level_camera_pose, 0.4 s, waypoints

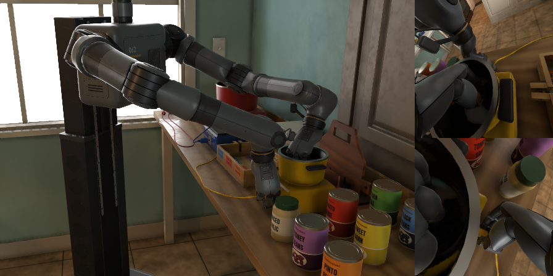R 182 535 1110, 1 79 62, 15 61 -78, 14, tips 15 31 123, 25 61 125, 6 61 125, -14 43 56. L 272 475 1157, 7 99 15, 62 -16 77, 0, tips 12 -46 121, 23 -43 122, 6 -44 68, -13 -42 60. Base. Camera 574, 0 31 95, 100 -1 0
R545634528501579562515561422014t500500500i500500500m500500500r500500500 L568619539507599515562484577000t500500500i500500500m500500500r500500500 B500500500

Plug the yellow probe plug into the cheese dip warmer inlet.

R546634528501578562516561423001t508546474i498473487m500476487 L568621539505599516562485577000t504502501i500496502m500500502r500500502 B500500499
